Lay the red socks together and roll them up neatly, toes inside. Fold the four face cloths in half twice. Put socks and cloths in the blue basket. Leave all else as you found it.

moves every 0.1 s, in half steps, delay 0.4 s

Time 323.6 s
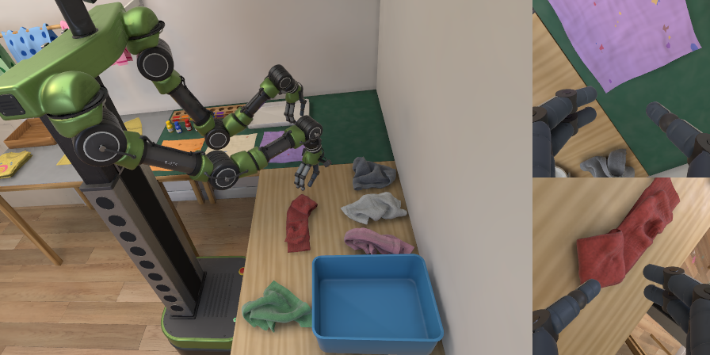C542 R493736501465586462442449436044t500470646i512530647m488531647e427676465 L491714587500600499562500578049t500534645i512468647m488467647e407698550

R498498499500500500500
hold
hold
L498498496
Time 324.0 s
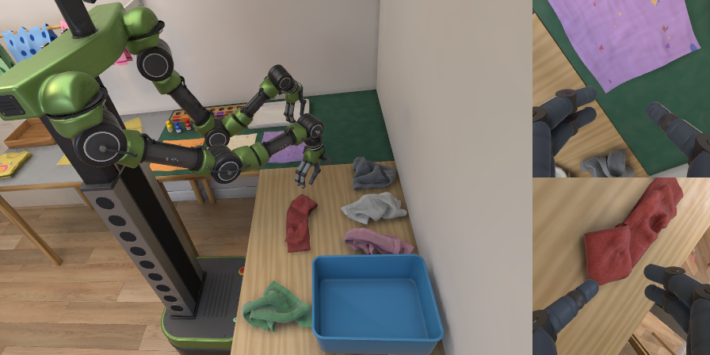C542 R494736503465586462442449437046t500468645i512531647m488531646e429672468 L491714586500600500562500578049t500534645i512468647m488467647e406698550

hold
hold
hold
hold
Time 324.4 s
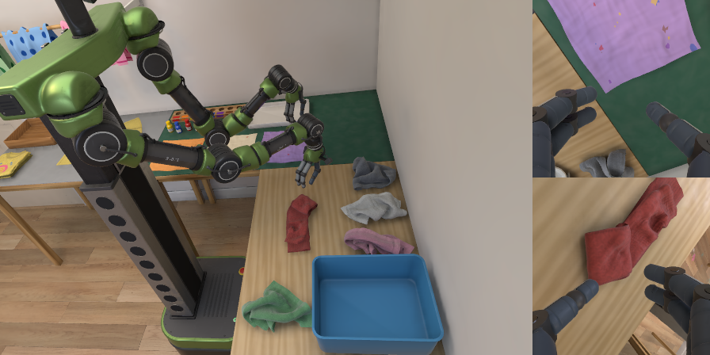C542 R494736504465586462442449437046t500468645i512531647m488531646e429672468 L491714586500600500562500578049t500534645i512468647m488467647e406698550

R497504498e502504501 L498502499e504504501
R497516498e502516501 L498516499e504518501
R497534498e502532501 L497534498e503534500
R497548498e503542502 L497548498e500546500
R498554499e503546502 L498554499e500550500
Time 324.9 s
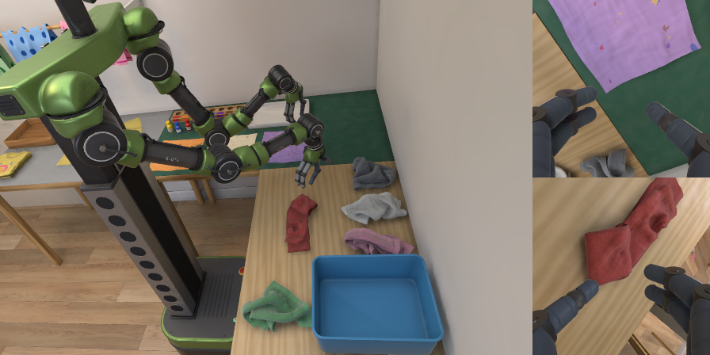C542 R494736503465586462442449437046t500468645i512531647m488531646e429672468 L491714586500600500562500578049t500534645i512468647m488467647e406698550

R498548499e503548502 L498548499e504550501
R498534499e503542502 L498534499e506542502
hold
hold
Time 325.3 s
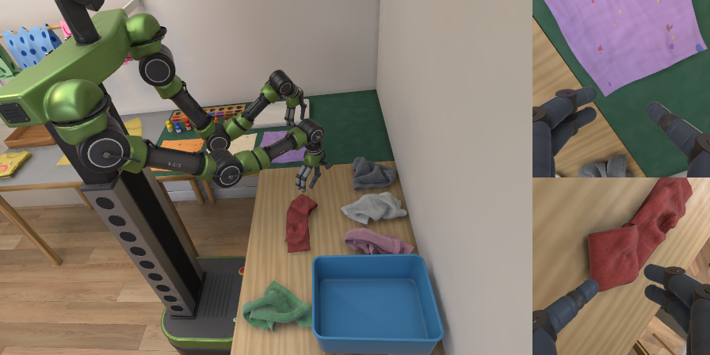C542 R493743503465586462442449437046t500468645i512531647m488531646e429677468 L491721586500600500562500578049t500534645i512468647m488467647e406703550

hold
L497500498
hold
hold
